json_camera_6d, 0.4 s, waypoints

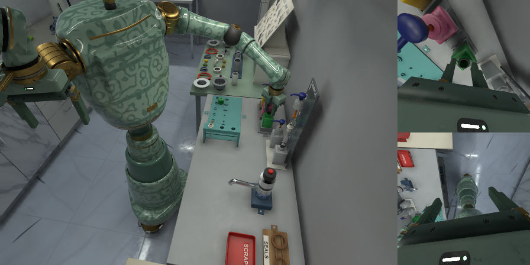R -328 -29 531, 2 69 72, -100 7 -4, 110. L 362 -107 1151, 2 69 72, 53 60 -60, 35. Base. Camera 880, -1 -69 -72
{"right": {"position": [-0.328, -0.029, 0.531], "rotation": [0.082, 0.719, -0.690, -0.996, 0.073, -0.043], "gripper": 0.110}, "left": {"position": [0.362, -0.107, 1.151], "rotation": [0.851, -0.390, 0.352, 0.525, 0.605, -0.599], "gripper": 0.035}, "base": [0.000, 0.000, 0.000]}

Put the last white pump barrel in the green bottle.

{"right": {"position": [-0.328, -0.029, 0.531], "rotation": [0.082, 0.719, -0.690, -0.996, 0.073, -0.042], "gripper": 0.110}, "left": {"position": [0.351, -0.116, 1.138], "rotation": [0.859, -0.380, 0.343, 0.511, 0.611, -0.604], "gripper": 0.035}, "base": [0.000, 0.000, 0.000]}
